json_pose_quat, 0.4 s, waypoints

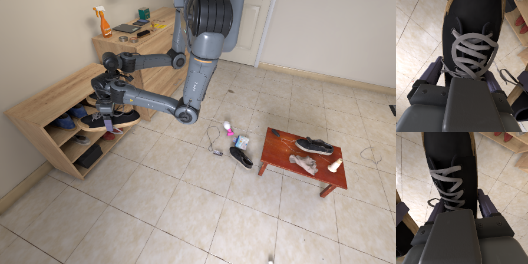R 463 -102 778, 14 0 -99, 0 -100 0, 70. L 464 98 778, 14 0 -99, 0 -100 0, 87. Base. Camera 180 818 1405, -14 -68 -72, -98 17 3
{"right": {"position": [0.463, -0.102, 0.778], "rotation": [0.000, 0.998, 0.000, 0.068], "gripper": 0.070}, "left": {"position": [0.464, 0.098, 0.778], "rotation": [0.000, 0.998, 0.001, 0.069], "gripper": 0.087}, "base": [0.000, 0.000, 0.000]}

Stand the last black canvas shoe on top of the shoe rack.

{"right": {"position": [0.464, -0.102, 0.779], "rotation": [0.000, 0.998, 0.000, 0.070], "gripper": 0.061}, "left": {"position": [0.464, 0.098, 0.779], "rotation": [0.000, 0.998, 0.001, 0.070], "gripper": 0.047}, "base": [0.031, -0.007, -0.036]}
